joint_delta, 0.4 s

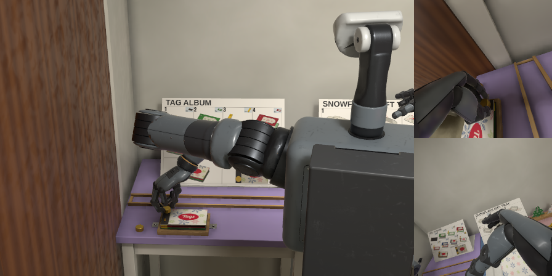R joints 17 45 7 127 -111 69 -113, 490 -93 1213, 12 86 -50, 99 -15 -1, 96, tips 17 -13 122, 29 106 123, 6 107 125, -18 107 121. L joints 42 79 -65 74 -114 91 -43, 441 543 854, 0 1 -100, 63 -78 -1, 17, tips 17 -31 123, 25 -65 124, 6 -66 124, -13 -41 60. Torso joints 702. Base. Camera -1015 39 1787, 88 23 -42, 25 -97 -1

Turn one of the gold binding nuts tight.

R501500499500499500501500 L450649467715363217225485t501491498i500504499m500504499r500499497 B500500500
